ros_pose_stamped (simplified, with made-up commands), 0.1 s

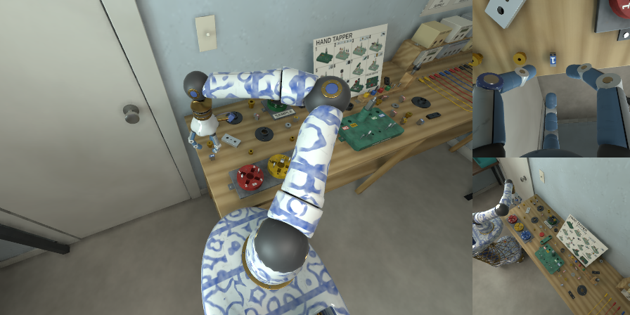R 477 46 97, 1 -1 -100, -79 61 -1, 49, tips 0 -33 146, 28 16 147, -28 16 147. Base. Head -22 55. Camera 7 124 675, 53 -21 -82, -37 -93 0
pose: {position: {x: 0.4773, y: 0.0459, z: 0.0969}, orientation: {x: -0.441, y: 0.897, z: -0.004, w: 0.001}}
gripper: {position: 0.0487}
thumb: {thumb_x: 0.0000, thumb_y: -0.0325, thumb_z: 0.1464}
index: {index_x: 0.0280, index_y: 0.0160, index_z: 0.1467}
middle: {middle_x: -0.0280, middle_y: 0.0159, middle_z: 0.1465}
base: {forward: 0.0000, left: 0.0000, turn_left: 0.000}
head: {pan: -0.382, tilt: 0.959}

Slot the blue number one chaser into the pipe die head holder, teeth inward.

pose: {position: {x: 0.4778, y: 0.0475, z: 0.0740}, orientation: {x: -0.459, y: 0.889, z: 0.000, w: 0.004}}
gripper: {position: 0.0490}
thumb: {thumb_x: 0.0000, thumb_y: -0.0327, thumb_z: 0.1463}
index: {index_x: 0.0282, index_y: 0.0159, index_z: 0.1464}
middle: {middle_x: -0.0278, middle_y: 0.0168, middle_z: 0.1465}
base: {forward: 0.0000, left: 0.0001, turn_left: 0.000}
